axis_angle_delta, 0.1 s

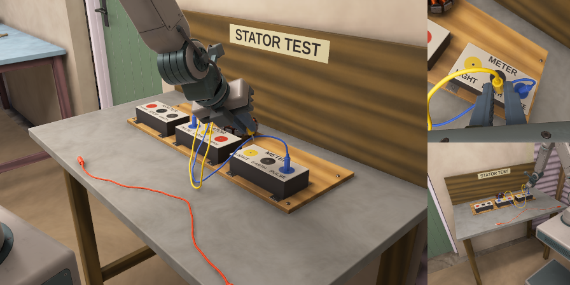R 604 -113 155, 68 -13 -72, 23 -90 38, 11. Base. Camera -66 -541 491, 72 55 -43, 60 -80 -2

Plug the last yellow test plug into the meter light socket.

position: 2.1 1.8 -0.8; rotation: 0.83 -0.26 -0.49 9.2; gripper: 0.0
base: 0.0 0.0 0.0
